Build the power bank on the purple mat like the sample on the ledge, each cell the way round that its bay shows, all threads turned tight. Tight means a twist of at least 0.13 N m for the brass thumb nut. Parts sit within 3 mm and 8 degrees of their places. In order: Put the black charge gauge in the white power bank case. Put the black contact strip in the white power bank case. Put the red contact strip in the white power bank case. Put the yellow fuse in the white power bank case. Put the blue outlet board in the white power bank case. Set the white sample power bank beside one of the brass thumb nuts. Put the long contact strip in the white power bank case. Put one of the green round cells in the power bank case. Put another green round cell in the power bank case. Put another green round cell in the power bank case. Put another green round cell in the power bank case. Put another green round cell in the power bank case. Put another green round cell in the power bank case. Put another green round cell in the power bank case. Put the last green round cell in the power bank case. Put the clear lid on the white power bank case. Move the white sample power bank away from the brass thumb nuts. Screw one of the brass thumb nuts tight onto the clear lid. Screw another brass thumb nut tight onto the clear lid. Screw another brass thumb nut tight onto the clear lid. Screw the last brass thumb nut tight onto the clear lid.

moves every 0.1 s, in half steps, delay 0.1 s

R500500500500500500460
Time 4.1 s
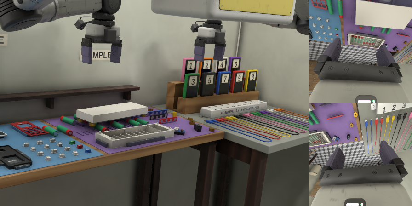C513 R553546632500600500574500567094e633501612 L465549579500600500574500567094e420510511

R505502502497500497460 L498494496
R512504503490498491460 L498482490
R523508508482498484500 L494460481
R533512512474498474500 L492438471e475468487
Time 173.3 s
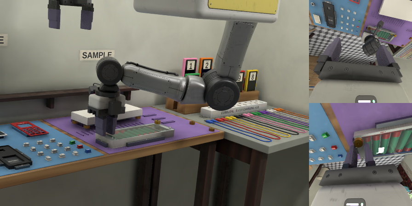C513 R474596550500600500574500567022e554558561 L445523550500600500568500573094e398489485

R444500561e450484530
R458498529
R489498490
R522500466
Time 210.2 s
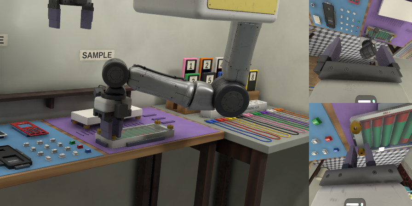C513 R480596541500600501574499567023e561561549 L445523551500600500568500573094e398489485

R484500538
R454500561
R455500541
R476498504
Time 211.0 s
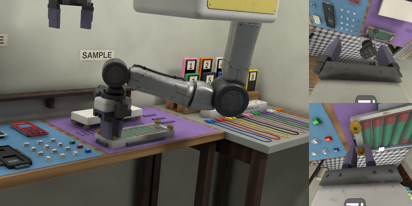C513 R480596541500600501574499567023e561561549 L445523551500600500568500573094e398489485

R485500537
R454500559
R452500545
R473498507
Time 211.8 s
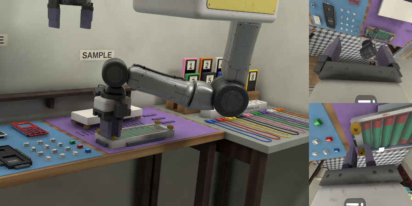C513 R480596542500600501574499567023e561561549 L445523551500600500568500573094e398489485

R493500520
R471498530500500500478
R476498519
hold
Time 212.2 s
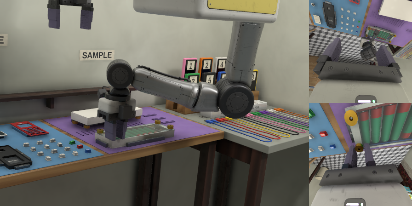C513 R480596542500600500574500567022e561561550 L445523551500600500568500573094e398489485

hold
hold
hold
R499500498500506500500
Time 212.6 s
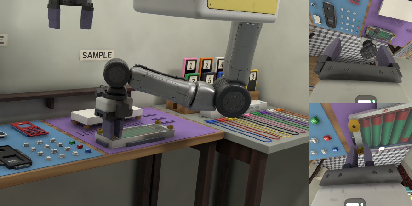C513 R479596543500600500574500567018e560561550 L445523551500600500568500573094e398489485

R499502498500538500500e500502476
R499500498500574500500
R499500498498592501500
R499500498498596501500
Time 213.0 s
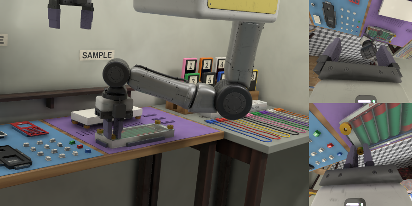C513 R479596543500600501593500537018e560561544 L445523551500600500568500573094e398489485

R499500498500596500500
R499500498500592500500e490494426
R499500498500560500500
hold
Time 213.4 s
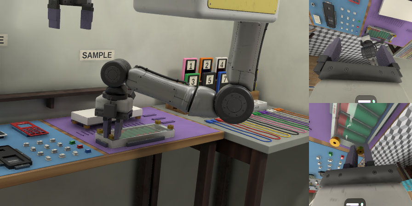C513 R479596543500600500596500474019e559561528 L445523550500600500568500573094e398489485

hold
R498500501501526502500
R499500503501548502500
R500500500500538500500
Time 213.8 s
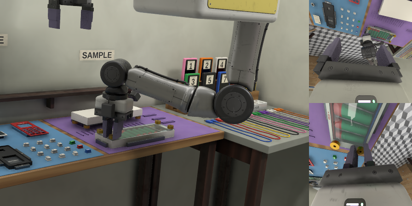C513 R479596543500600500591500458019e558560524 L445523551500600500568500573094e398489485

hold
hold
hold
R498500501500530500500e495496483
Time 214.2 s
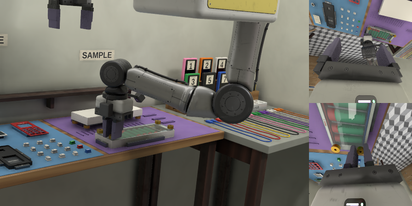C513 R479596543500600500586500448018e557560520 L445523551500600500568500573094e398489485

R500500500500556500500e495496483
R497500499500544500500
hold
hold
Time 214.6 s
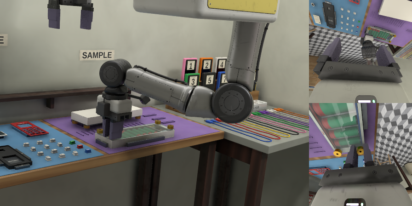C513 R479596543500600500569500428018e556559517 L445523550500600500568500573094e398489485

hold
R501500502500502500512
Re504502505
hold
hold
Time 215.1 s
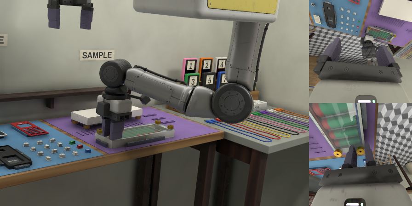C513 R479596543500600500569500428028e556559517 L445523550500600500568500573094e398489485

R499500498
hold
R500492500
R500478500
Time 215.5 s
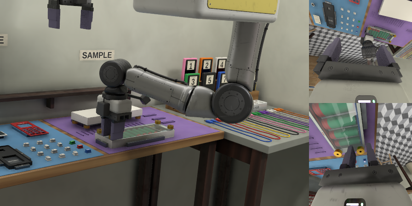C513 R479596543500600500569500427030e556559518 L445523550500600500568500573094e398489485

R498474501e501504517
R498486501e511510552
Re517512575
Re516510582
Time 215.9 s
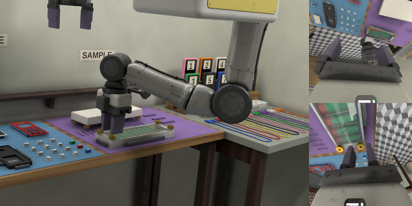C513 R479592543500600500569500427030e557560522 L445523550500600500568500573094e398489485

Re512506584
R499500498e508502584
R500498500498500501520e503498584
R503468501e498496560
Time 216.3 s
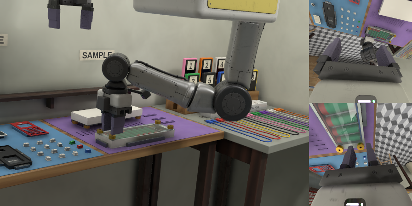C513 R479592543500600500569500427030e559561540 L445523551500600500568500573094e398489485

R506424499e486496539
R508406494501500502500e476484591
R517414495e466458663
R529428503e465442670
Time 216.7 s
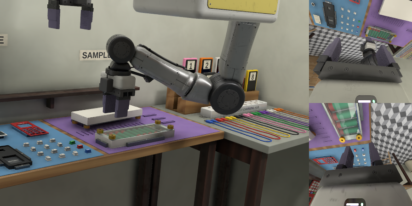C513 R481577541499600501569501427047e557560555 L445523550500600500568500573094e398489485

R542448501e482450619
R543468493497500497500e504470564
R532486493e511486526
R514496498
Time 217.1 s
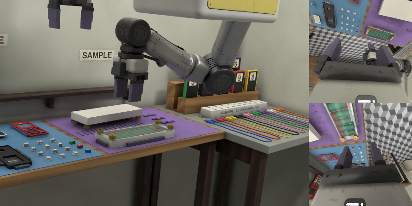C513 R489567541500600500569500427050e553550582 L445523550500600500568500573094e398489485

R506500499
R504500498
hold
hold
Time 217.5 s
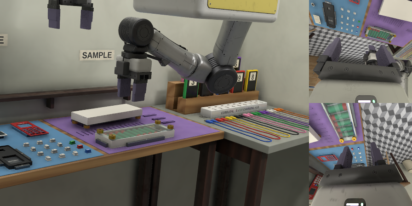C513 R490567541500600500569500427050e555549583 L445523550500600500568500573094e398489485

hold
hold
hold
hold
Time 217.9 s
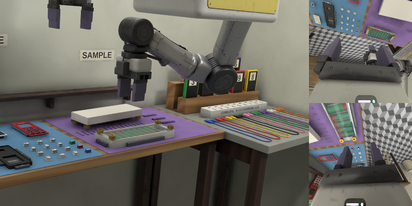C513 R490567541500600500569500427050e555550583 L445523551500600500568500573094e398489485

hold
hold
hold
hold
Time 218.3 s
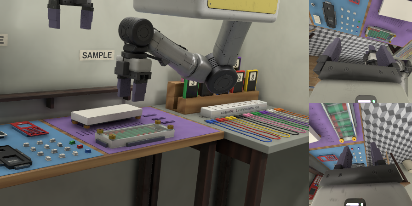C513 R490567541500600500569500427050e555550583 L445523551500600500568500573094e398489485

done
